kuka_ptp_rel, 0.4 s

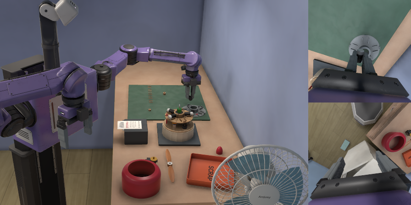R joints 152 53 62 116 -7 -121 98, 374 -199 1138, 0 0 -100, 0 100 0, 94. L joints 80 109 94 77 -53 -104 -41, 272 731 897, 0 -1 -100, 65 76 -1, 19. Torso joints 700. Base. Camera 1163 -920 1803, -50 74 -45, 82 58 3

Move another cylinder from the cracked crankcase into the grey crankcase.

R: PTP_REL {A1 0.02, A2 0.08, A3 -0.01, A4 0.04, A5 -0.01, A6 -0.02, A7 0.00}
L: PTP_REL {A1 -0.10, A2 -2.03, A3 -3.61, A4 -5.16, A5 -0.09, A6 4.27, A7 -1.92}
L: GRIP(15.0)
